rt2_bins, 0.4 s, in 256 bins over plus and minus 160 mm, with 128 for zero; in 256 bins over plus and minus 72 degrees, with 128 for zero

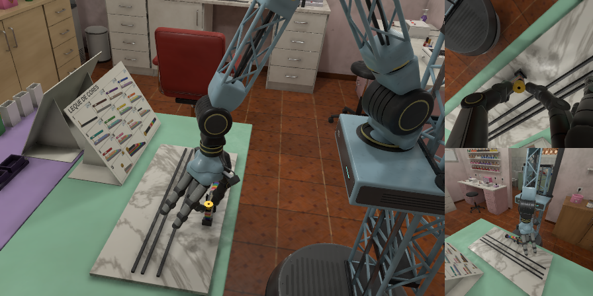R 538 209 90, 1 1 -100, 67 74 1, 23, tips 0 -24 176, 30 125 157, 0 22 179, -30 123 158. Camera 421 944 778, 10 -82 -56, -99 -15 5

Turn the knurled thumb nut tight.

0 128 128 128 128 128 66 245 128 135 125 128 121 134 128 117 123 128 119 135
